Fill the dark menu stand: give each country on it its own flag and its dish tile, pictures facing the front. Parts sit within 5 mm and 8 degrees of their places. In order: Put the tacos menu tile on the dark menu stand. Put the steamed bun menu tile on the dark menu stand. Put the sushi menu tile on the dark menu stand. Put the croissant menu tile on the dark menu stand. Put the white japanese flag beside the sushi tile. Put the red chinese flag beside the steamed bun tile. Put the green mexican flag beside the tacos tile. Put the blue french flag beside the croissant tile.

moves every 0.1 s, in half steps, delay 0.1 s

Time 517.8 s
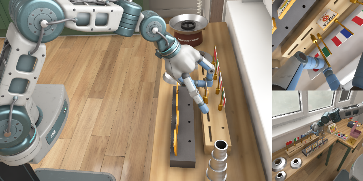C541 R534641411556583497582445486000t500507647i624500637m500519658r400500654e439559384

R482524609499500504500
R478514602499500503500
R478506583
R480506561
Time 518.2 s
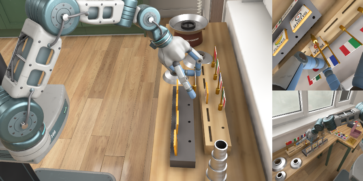C541 R530646433553585496583447485000t500506647i624500637m500519658r400500654e443563398

R487510538
R493512519
R498510507
hold
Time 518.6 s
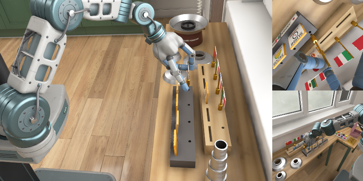C541 R527648443553585495583447485000t500506647i624500637m500519658r400500654e443565404

hold
R499500498
hold
hold
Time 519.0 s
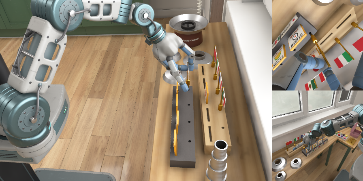C541 R527649443553585496583447486000t500506647i624500637m500519658r400500654e443565404

hold
R502504499
R503510497
R503512497
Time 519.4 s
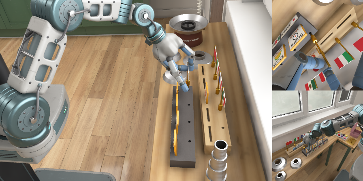C541 R527649443553585496583447486000t500506647i624500637m500519658r400500654e443565404

R501514497
R502514499
R500514500501502502500
R499514498503502501500
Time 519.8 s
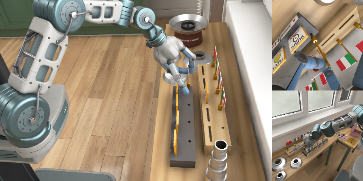C541 R527652442553585496583447486000t500506647i624500637m500519658r400500654e444566404

R499514498
R499512496504500499500
R499508496504500499500
hold
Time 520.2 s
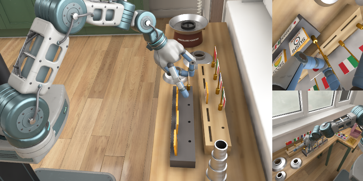C541 R527655442553585497583447484000t500506647i624500637m500519658r400500654e445567404

R498500501502500499500
hold
R500500500
hold
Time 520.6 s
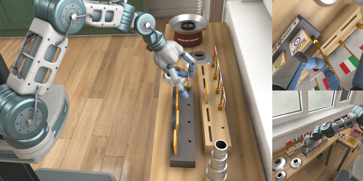C541 R527655442553585498583447483000t500507647i624500637m500520658r400500654e444567403

Rt500501498m500506499r487500492
hold
R500500500t500502498m500506500r487500492
Rm500505499r488500491
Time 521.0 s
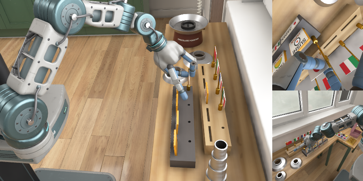C541 R527655442553585498583447483000t500508645i624500637m500524657r389500648e444567403

Rt500500501m500506500r488500491
Rm500507500r490500491
Rt500499501m500508500
Rm500509501r497500497
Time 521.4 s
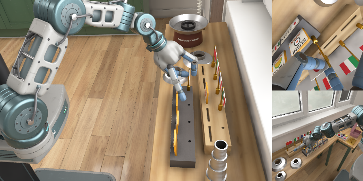C541 R527655442553585498583447483005t500508646i624500637m500532657r376500638e444567404

hold
hold
R496482499m500501500
R494462502
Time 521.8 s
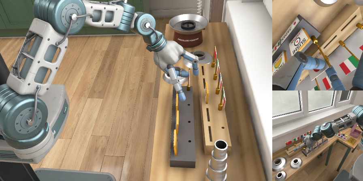C541 R527655442553585498583447483012t500507646i624500637m500539658r374500636e444567404

R502450514499500498500
R517452528499500496500
R541460550498498494500
R559468565498498492500e539528555
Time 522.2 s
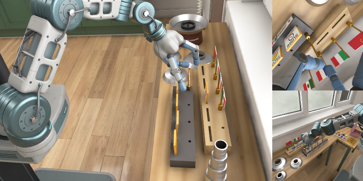C541 R529645446555584498582446483012t500507646i624500637m500539658r374500636e443564404

R570478574e551538568
R572484576e557540572
R574492573
R570498568
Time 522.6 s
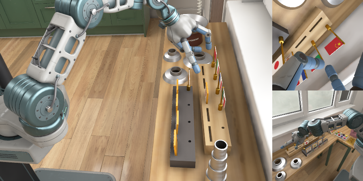C541 R544641461557582497581444484012t500507646i624500637m500539658r374500636e453571417

R556504556
R539506538
R521504519
hold
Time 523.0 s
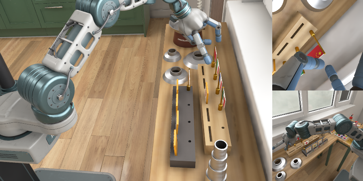C541 R554642471557582497581444484012t500507646i624500637m500539658r374500636e463578430

R500498500
hold
hold
R507516496500498500500
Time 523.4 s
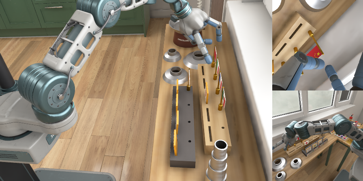C541 R554642471557582497581443484012t500507646i624500637m500539658r374500636e463579430

R515532493500496500500
R517540495
R512536498502498499500
R507530502
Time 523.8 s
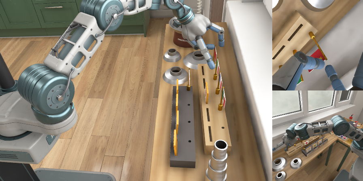C541 R557648471557582498581443486012t500507646i624500637m500539658r374500636e465581430

R506526498
R504514501
hold
hold
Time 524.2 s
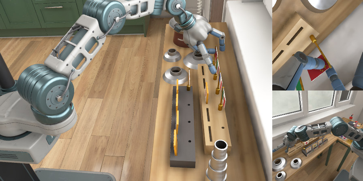C541 R558652471557582499581443486012t500507646i624500637m500539658r374500636e466584430

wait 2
Rm500495501
hold
Rm500495501
Rm500494501
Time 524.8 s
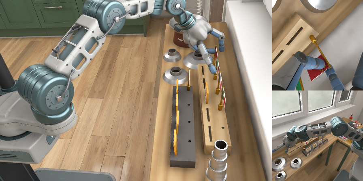C541 R558652471557582499581443486008t500507646i624500637m500535659r374500636e466583430

Rm500493500
Rm500492500
Rm500491499
Rm500492499
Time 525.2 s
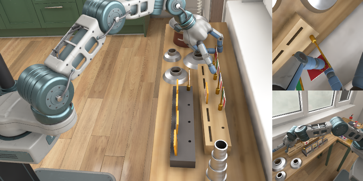C541 R558652471557582499581443486000t500507646i624500637m500527659r374500636e466583430

hold
Rm500496499
Rm500495498
Rm500494497
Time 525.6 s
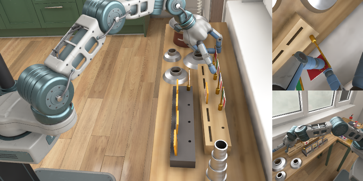C541 R558652471557582499581443486000t500507646i624500637m500522658r374500636e466583430

Rm500493496
R500496500m500493496
R499488498m500492496
R498472494
